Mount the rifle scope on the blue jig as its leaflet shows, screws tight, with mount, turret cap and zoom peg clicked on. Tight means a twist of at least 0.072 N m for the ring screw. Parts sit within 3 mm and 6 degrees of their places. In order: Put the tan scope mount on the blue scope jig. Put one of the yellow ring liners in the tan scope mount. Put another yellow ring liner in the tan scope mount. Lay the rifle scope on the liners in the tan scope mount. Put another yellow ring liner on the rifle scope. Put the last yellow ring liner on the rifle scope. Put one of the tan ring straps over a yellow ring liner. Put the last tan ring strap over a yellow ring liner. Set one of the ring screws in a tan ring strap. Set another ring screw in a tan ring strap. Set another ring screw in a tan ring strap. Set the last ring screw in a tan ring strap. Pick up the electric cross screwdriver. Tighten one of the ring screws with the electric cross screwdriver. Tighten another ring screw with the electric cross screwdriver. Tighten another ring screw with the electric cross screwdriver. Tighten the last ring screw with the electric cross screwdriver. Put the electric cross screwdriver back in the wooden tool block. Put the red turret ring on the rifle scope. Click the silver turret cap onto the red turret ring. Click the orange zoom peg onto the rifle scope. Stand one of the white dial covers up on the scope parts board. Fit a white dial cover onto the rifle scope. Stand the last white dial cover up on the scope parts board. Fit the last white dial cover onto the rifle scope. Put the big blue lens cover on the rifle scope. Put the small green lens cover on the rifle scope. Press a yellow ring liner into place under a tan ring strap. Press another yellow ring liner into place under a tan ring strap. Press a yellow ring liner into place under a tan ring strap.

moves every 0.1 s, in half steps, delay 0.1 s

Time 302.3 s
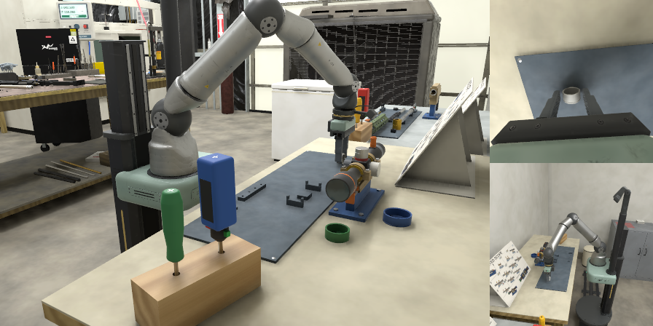C517 R578593551499600500449500414044e515487508

hold
R500500500500500500460
R500500500500500500460
R500500500500500500460
R500500500500500500490
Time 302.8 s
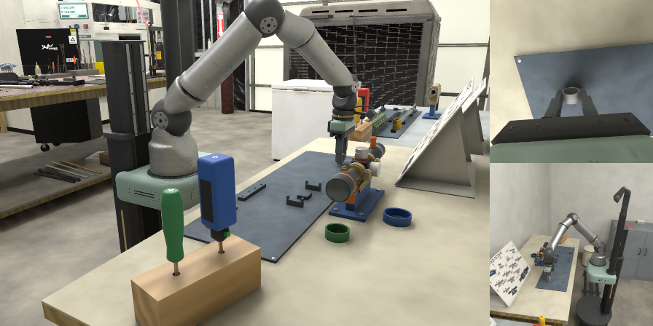C517 R578593551499600500449500414032e515487508

R500500500500500500490
R500500500500500500490
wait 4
R500482500
R500466498
R497468490
R494476475
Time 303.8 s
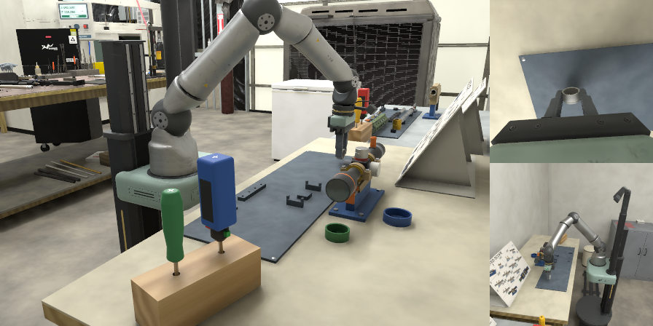C517 R578589551500600500449500414032e513485509

R487474449
R481466424
R475462403e444472457
R472460393e438472456
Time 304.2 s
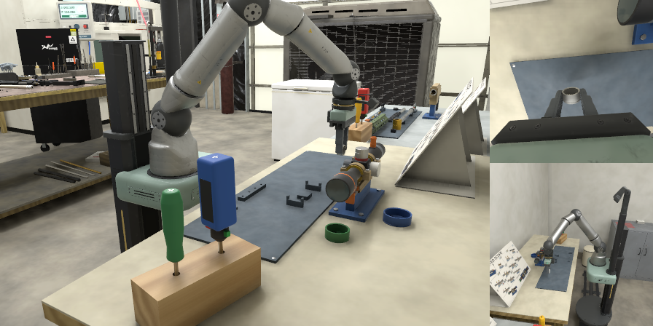C517 R575582538500600500449500414032e506480504

R472460389e437474462
R472462391e439476468
R472462389e442480473
R472462389e444484475
